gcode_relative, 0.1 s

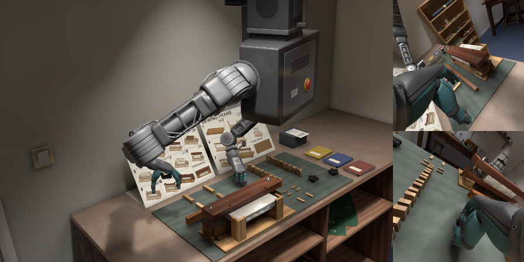R 295 -215 11, 0 0 -100, -82 58 -1, 9, tips 18 30 107, 18 63 107, 6 44 70, -10 40 62. L 362 245 201, 0 0 -100, 58 81 0, 87, tips 15 4 124, 23 -97 126, 6 -98 125, -10 -40 66. Base. Camera -661 1316 1059, 57 -72 -39, -80 -60 -6

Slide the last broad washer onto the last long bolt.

T1 G91 G1 X-2.2 Y8.6 Z9.5 A0.0 B0.0 C-0.3 S0.0
T2 G91 G1 X0.0 Y0.0 Z0.0 A0.0 B0.0 C0.0 S86.4
